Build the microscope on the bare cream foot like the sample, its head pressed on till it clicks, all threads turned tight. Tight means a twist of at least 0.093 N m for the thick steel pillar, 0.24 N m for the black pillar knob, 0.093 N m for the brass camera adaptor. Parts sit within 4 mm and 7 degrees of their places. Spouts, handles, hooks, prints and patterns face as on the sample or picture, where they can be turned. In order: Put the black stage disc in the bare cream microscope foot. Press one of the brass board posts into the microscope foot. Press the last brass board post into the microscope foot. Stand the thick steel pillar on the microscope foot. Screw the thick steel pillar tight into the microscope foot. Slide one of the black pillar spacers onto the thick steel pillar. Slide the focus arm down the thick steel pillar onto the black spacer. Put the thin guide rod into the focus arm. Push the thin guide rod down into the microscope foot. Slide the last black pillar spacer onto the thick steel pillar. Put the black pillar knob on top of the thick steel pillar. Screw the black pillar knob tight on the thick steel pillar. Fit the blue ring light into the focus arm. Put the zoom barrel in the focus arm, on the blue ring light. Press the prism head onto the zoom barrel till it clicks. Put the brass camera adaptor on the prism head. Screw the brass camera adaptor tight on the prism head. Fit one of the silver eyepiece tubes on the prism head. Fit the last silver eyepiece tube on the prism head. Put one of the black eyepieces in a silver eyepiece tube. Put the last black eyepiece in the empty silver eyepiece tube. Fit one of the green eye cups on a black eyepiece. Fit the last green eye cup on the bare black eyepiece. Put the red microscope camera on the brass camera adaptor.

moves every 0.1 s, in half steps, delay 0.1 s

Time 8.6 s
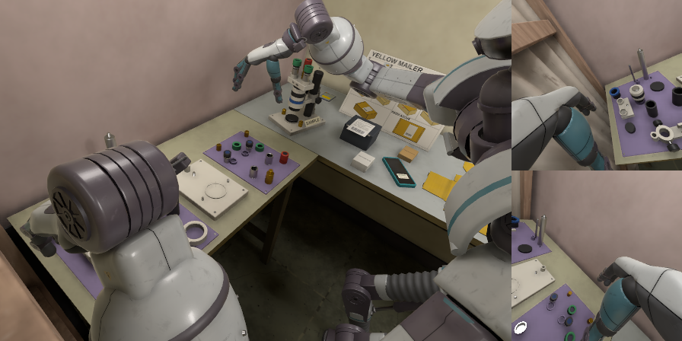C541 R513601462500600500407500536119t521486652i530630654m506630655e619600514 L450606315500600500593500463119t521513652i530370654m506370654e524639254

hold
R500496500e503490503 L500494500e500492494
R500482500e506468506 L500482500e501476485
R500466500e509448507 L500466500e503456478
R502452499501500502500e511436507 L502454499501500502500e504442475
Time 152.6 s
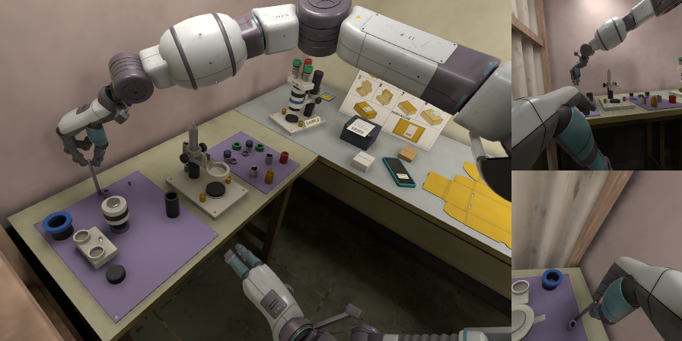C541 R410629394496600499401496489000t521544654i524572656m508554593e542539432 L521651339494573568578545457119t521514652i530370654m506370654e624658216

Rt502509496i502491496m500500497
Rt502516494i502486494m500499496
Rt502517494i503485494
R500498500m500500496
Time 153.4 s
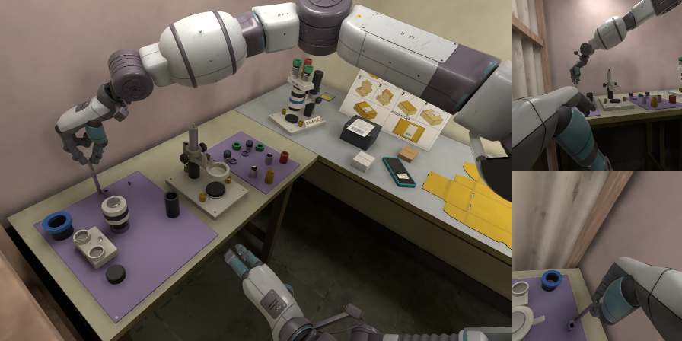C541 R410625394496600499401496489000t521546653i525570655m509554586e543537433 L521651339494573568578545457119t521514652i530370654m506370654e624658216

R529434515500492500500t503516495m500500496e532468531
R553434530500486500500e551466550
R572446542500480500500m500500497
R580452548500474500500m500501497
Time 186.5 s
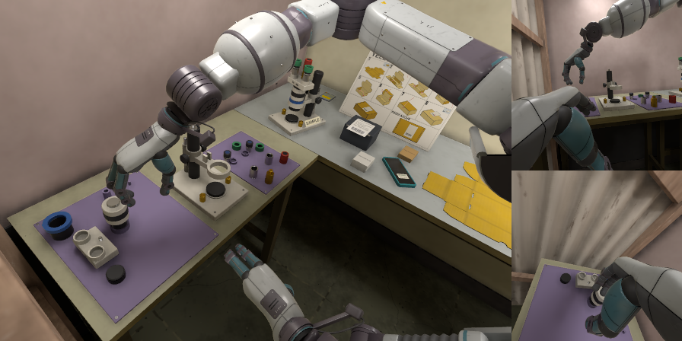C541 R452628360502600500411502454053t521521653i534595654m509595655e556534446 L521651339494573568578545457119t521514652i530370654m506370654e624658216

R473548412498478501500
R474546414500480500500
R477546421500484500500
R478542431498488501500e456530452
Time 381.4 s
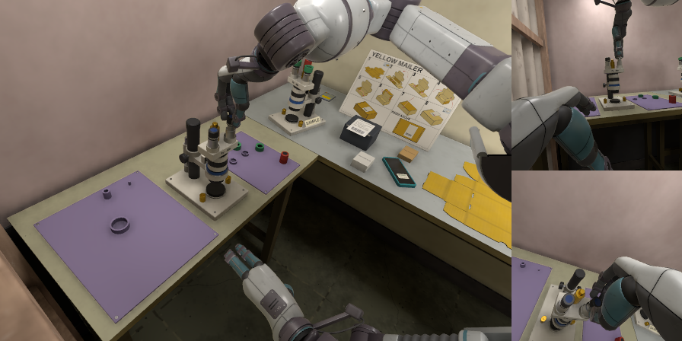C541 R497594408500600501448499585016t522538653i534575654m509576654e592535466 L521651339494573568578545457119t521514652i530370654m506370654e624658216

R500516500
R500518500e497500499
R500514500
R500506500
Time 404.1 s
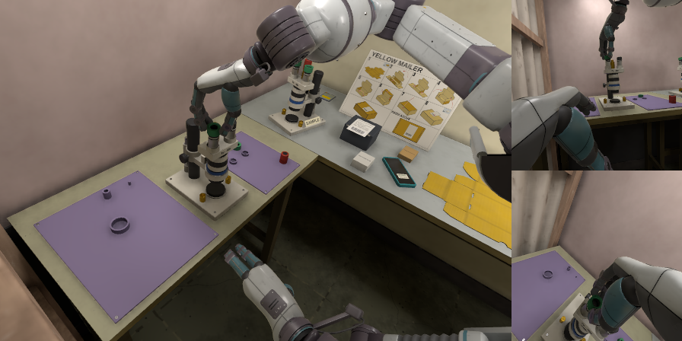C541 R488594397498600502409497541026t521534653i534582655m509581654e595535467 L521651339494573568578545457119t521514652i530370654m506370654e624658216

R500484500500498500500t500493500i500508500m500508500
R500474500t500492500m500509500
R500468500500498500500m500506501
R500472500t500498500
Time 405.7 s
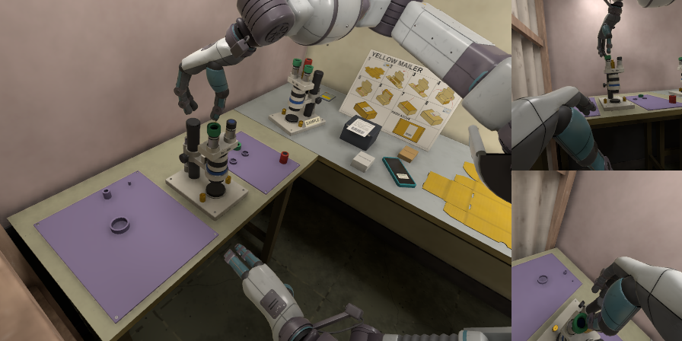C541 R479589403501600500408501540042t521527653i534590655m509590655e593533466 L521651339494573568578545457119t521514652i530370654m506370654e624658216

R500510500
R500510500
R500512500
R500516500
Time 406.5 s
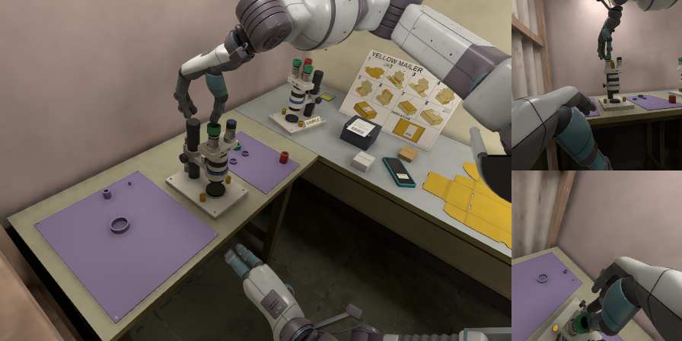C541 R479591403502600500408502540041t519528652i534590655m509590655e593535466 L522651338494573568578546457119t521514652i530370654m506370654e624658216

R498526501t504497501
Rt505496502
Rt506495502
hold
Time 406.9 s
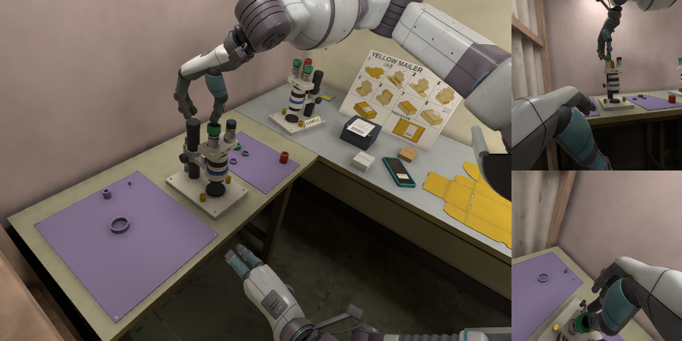C541 R479591403502600499408502539040t518529653i534590655m509590655e593534466 L522651338494573568578546457119t521514652i530370654m506370654e624658216

Rt507495502
R501518502t507495501
R501508502t507495501
R498492501t506495501
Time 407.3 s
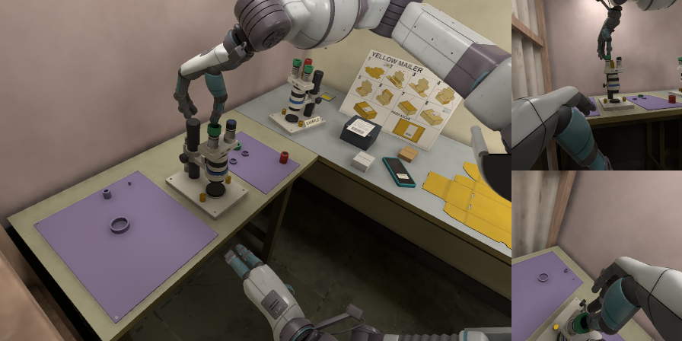C541 R479591403503600499408503539043t522526653i534590655m509590655e593534466 L521651338494573568578545457119t521514652i530370654m506370654e624658216

R498476501
R500464500t500499500
R502466499t497503499
R502478499t496503499
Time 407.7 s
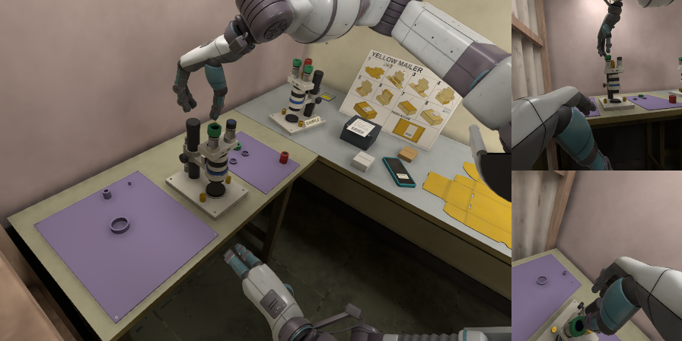C541 R479585403501600500408501540045t525524654i534590655m509590655e593532466 L521651339494573568578545457119t521514652i530370654m506370654e624658216

R500486500
Rt498501500
hold
hold
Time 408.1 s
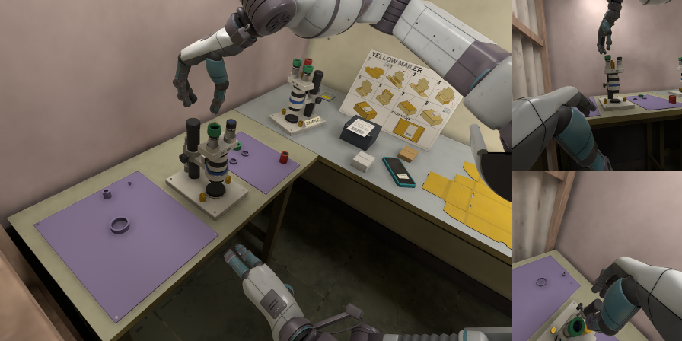C541 R479583403501600500408501540043t522526653i534590655m509590655e593531466 L521651339494573568578545457119t521514652i530370654m506370654e624658216

hold
R502490506500502500500t500497500i500503500m500503500
R505482515500506500500e508484499
R510488535500510500500
R519506553500516500500
R525526572500522500500
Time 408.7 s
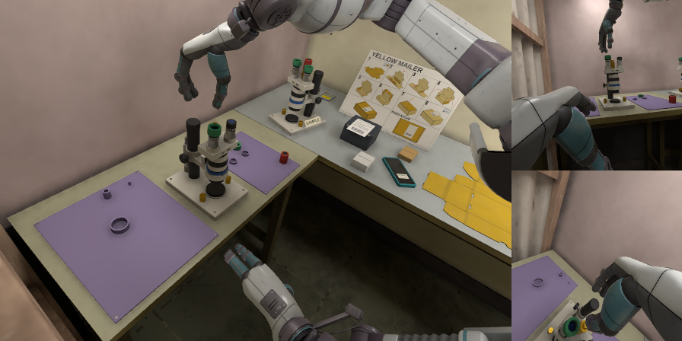C541 R481581408501600500410501544048t521524653i534593655m509593655e598530467 L521651338494573568578545457119t521514652i530370654m506370654e624658216

R527540582500526500500
R529548587500530500500e546522516
R529548587502534499500e543514513
R530548587502536499500
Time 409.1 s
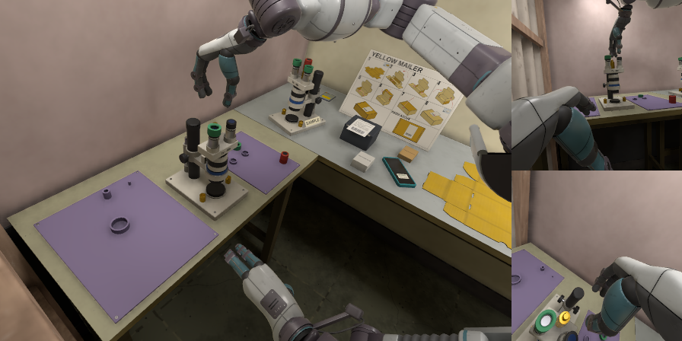C541 R487589425501600499421501562049t521523653i534593655m509593655e608535470 L521651339494573568578545457119t521514652i530370654m506370654e624657216

R530552587502536499500
R528550586500536500500
R527558582500536500500e528520507
R525564578502536499500e521518505
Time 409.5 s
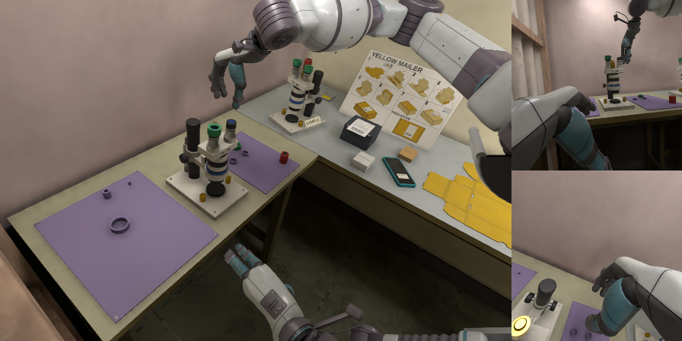C541 R494600442501600499440501580049t521523653i534593655m509593655e615541472 L521651339494573568578545457119t521514652i530370654m506370654e624658216

R523570570502536499500e507520502
R520582563502536499500e501530502
R518586557502536499500e494526500
R516592545502534499500
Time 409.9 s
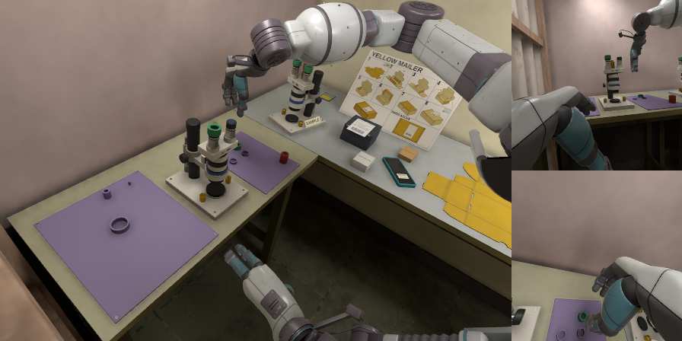C541 R499615457501600500463501593049t521523653i534593655m509593655e616546473 L521651338494573568578545457119t521514652i530370654m506370654e624658216

R512594534502530499500
R508594523500526500500
R503582516500520500500e473524495
R503568508502514499500
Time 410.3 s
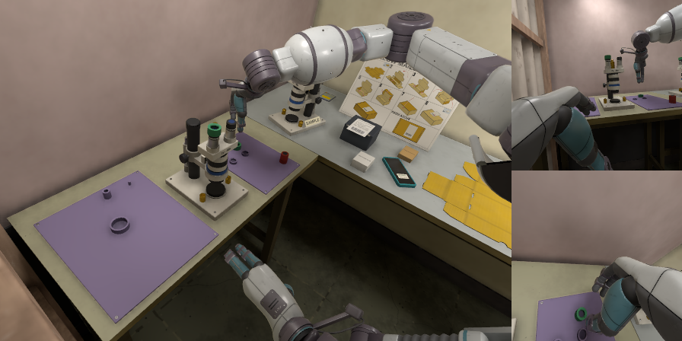C541 R502635463501600499483501599049t521523653i534593655m509593655e612552472 L521651339494573568578545457119t521514652i530370654m506370654e624658216

R503554503502508499500
R502540499
R500526500
R500512500
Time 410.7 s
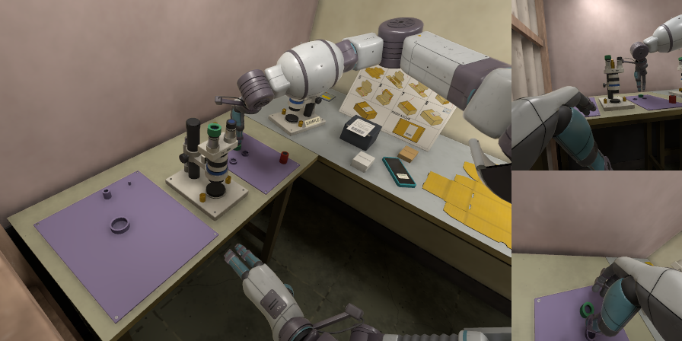C541 R502646464502600500488500599049t521523653i534593655m509593655e609555471 L521651339494573568578545457119t521514652i530370654m506370654e624658216

R500504500
hold
hold
R500512500
R500524500
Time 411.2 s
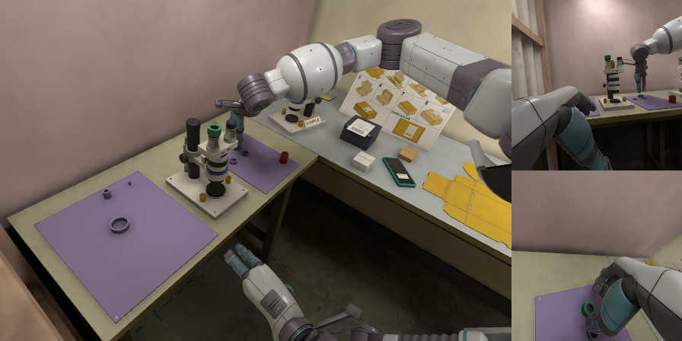C541 R502647464501600500488500599049t521523653i534593655m509593655e609556471 L521651339494573568578545457119t521514652i530370654m506370654e624658216

R501536497501500502500
R501538497
R502530499e497506499
R498516501
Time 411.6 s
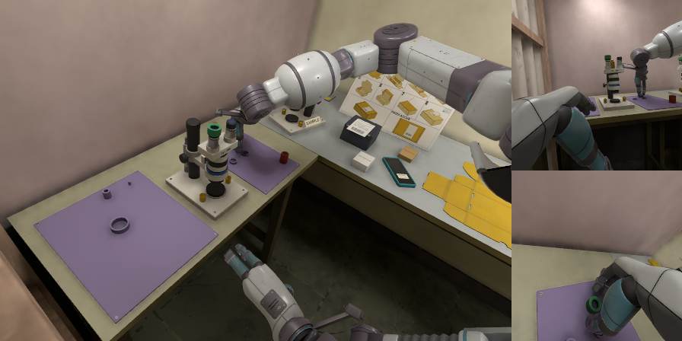C541 R503654464501600500488500599049t521523653i534593655m509593655e608559471 L521651339494573568578545457119t521514652i530370654m506370654e624658216

hold
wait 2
Rt500503500i500498500m500498500
Rt500506500i500495500m500495500
Rt500506500m500495500
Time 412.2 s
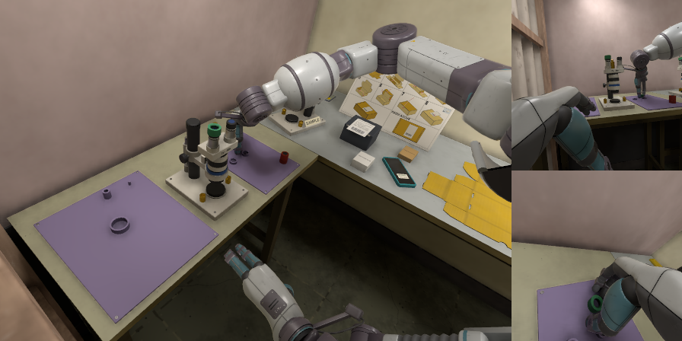C541 R502655464501600500488500599047t521525653i534592655m509592655e607559471 L521651339494573568578545457119t521514652i530370654m506370654e624658216

Rt500505500i500495500m500495500
Rt500504500i500495500m500495500
Rt500504500i500495500m500495500
Rt500504500i500495500m500494500
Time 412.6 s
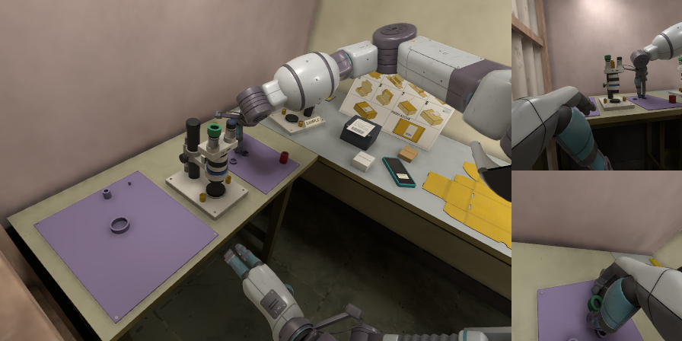C541 R502655464501600500488500599034t522531653i534585655m509585655e607559471 L521651339494573568578545457119t521514652i530370654m506370654e624658216

Rt500505500i500495500m500494500
Rt500505500i500495500m500494500
Rt499500500i500495500m500499500
Rt500501499i500499500m500498499
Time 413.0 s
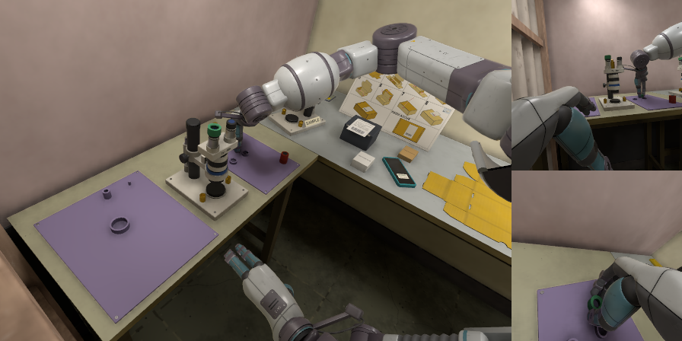C541 R502655464501600500488500599025t522534654i534580655m509580655e607559471 L521651339494573568578545457119t521514652i530370654m506370654e624658216

Rt500506498i499499499m500497498
Rt501510498i499498499m500496498
hold
R500498500
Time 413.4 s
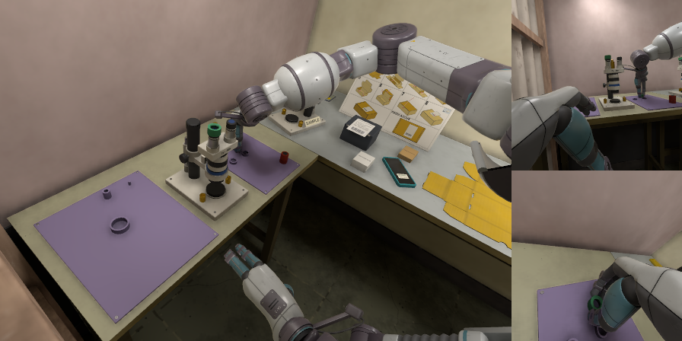C541 R502655464501600500488500599024t522535653i534580655m509580654e607559471 L521651339494573568578545457119t521514652i530370654m506370654e624658216

R500488500
R500474500i500496499m500495499
R500454500500498500500
R500438500500494500500
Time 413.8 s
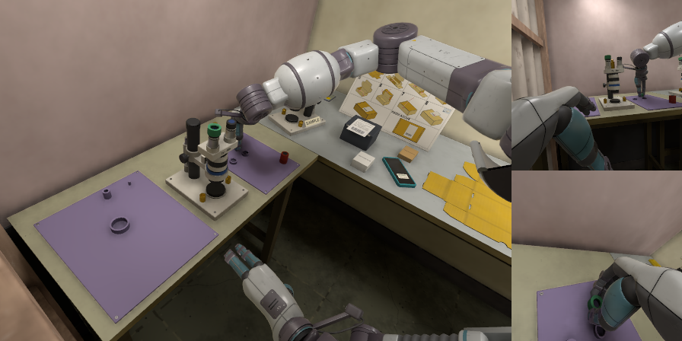C541 R502651464501600500488500599024t522535653i534579655m509580655e609557471 L521651339494573568578545457119t521514652i530370654m506370654e624658216

R502420499500490500500e524466507
R501408497500486500500m499495498e528458507
R499398490500482500500t501509498
R500398481500480500500
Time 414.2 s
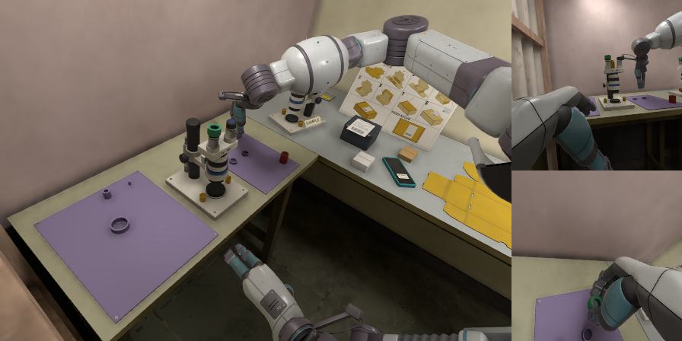C541 R502634464500600501480499598024t522535653i534579654m509580655e615550472 L521651339494573568578545457119t521514652i530370654m506370654e624658216

R498402471498478501500
R497404461498478501500i499496499e515466501
R497410448500476500500t501510498m500495498
R496418436500474500500
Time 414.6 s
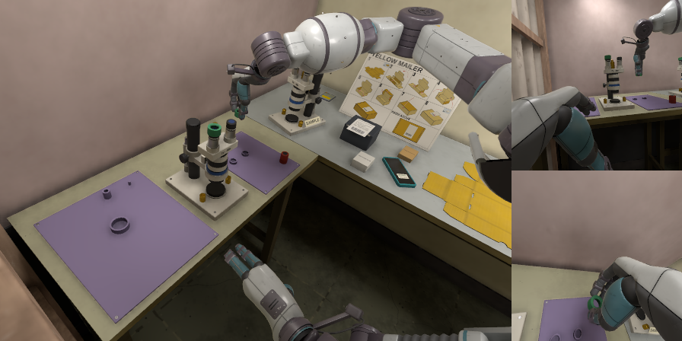C541 R501611455499600500462499593023t522535653i534579654m509579655e619544473 L521651339495573568578545457119t521514652i530370654m506370654e624659216

R495428425500476500500
R494438417499476498500e482474496
R494448411499476498500e472474493
R495454406500478500500e470474492
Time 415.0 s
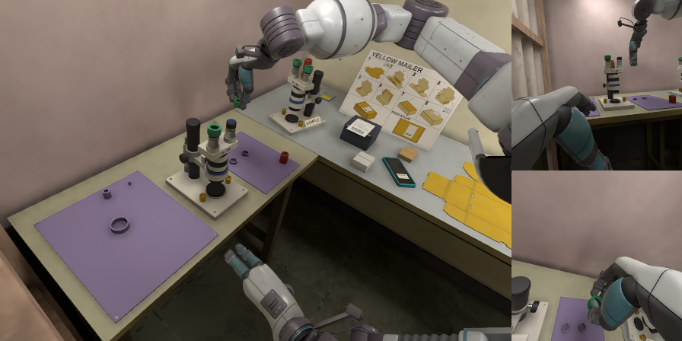C541 R500598441499600501448499586023t522535653i534579655m509579655e616539472 L521651339494573568578546457119t521514652i530370654m506370654e624658216

R496462404498480501500e463480490
R494460405498482501500e455476486
R493464413497486499500e452474485
R494470422499490498500
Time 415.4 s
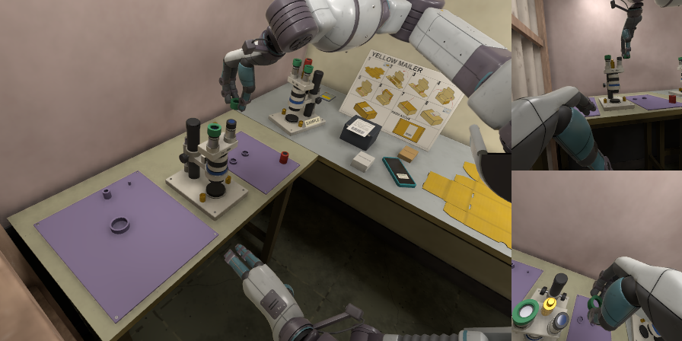C541 R498590421499600500437499578023t522535653i534579655m509579655e607534470 L521651339494573568578545457119t521514652i530370654m506370654e624659216

R496486436500494500500
R497504450
R499514473
R499516490
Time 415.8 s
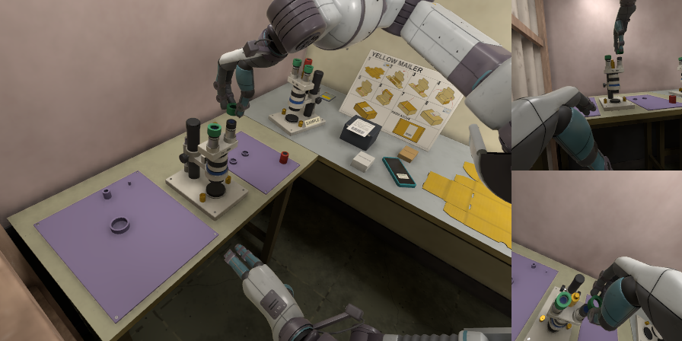C541 R497588409499600501434499575023t522535653i534579655m509579655e599532468 L521651338494573568578545457119t521514652i530370654m506370654e624658216

R500512500497500499500
hold
hold
R500500500
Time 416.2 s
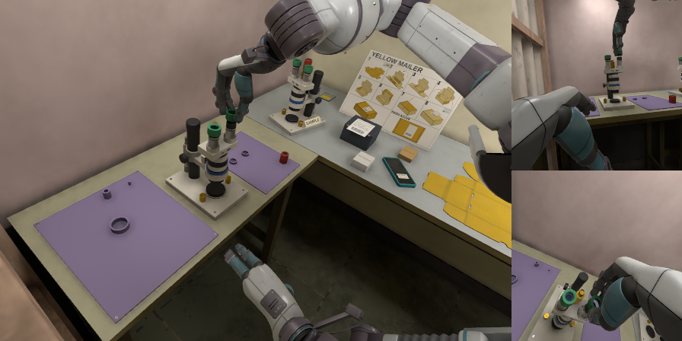C541 R497590408499600499434500575023t522535653i534579655m509579655e599533468 L521651339494573568578545457119t521514652i530370654m506370654e624658216

R500502500
R500508500503498501500
R500514500504498501500t500509498
R500514500
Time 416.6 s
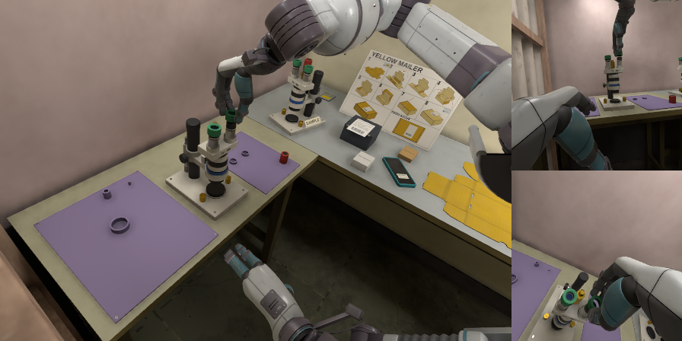C541 R497591408499600501433499575023t522535653i534579655m509579655e599534468 L521651339494573568578545457119t521514652i530370654m506370654e624658216

R499512498
R499512498
R500510500e500498500
hold
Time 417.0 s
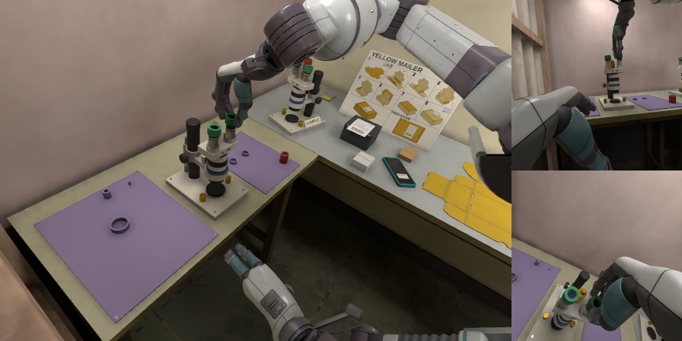C541 R497593408499600501433498575023t522535653i534579654m509579654e598534468 L521651339494573568578545457119t521514652i530370654m506370654e624658216

R500504500
hold
R500504500
Rt500511497i499495498
R500508500t500516496i499492498m500493498
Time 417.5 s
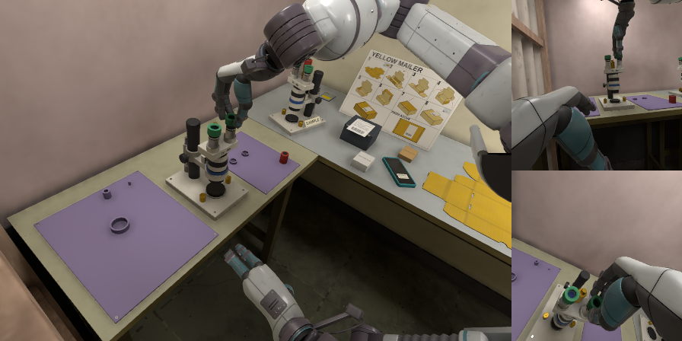C541 R497593408499600502433498575023t522535653i534579654m509579654e598534468 L521651339494573568578545457119t521514652i530370654m506370654e624658216

R500512500m500492498
R500514500t501517495
R500514500
hold
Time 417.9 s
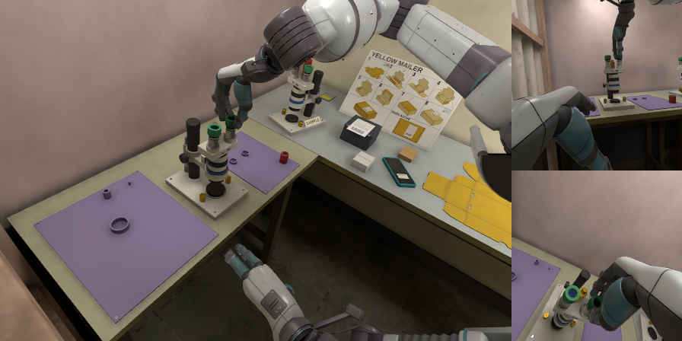C541 R497595408499600502433498575022t521536653i534579654m509580655e598535468 L521651338494573568578545457119t521514652i530370654m506370654e624658216

hold
R500504500t501512497i499494498m500493497
R500502500t500504499i500498499m500498499
R500502500500502500500t500499500i500501500m500501500
hold
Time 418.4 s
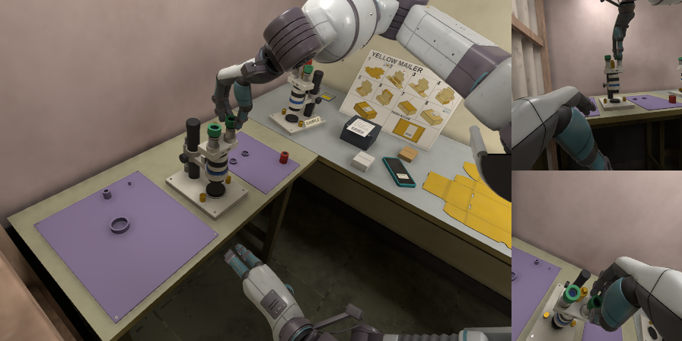C541 R497595408499600502434498575024t521535653i534579654m509580655e598535468 L521651339494573568578545457119t521514652i530370654m506370654e624658216

R500500500500502500500t500499500i500501500m500501500
Ri500501500m500501500
R500492500t500497500i500503500m500503500
R500484500500498500500t500493500i499508500m500508500
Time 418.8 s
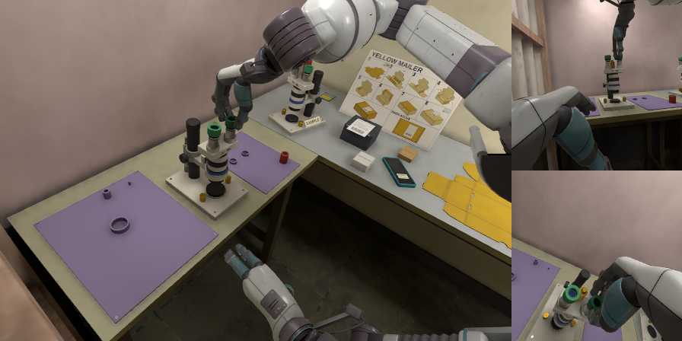C541 R497594408499600502434498575029t521533653i534582654m509583655e598535468 L521651339494573568578545457119t521514652i530370654m506370654e624658216

R500472500t501491500i499509500m500509500
R500468500500498500500t501495500i500506500m500506500
R500474500
R500484500m500499499e501486497
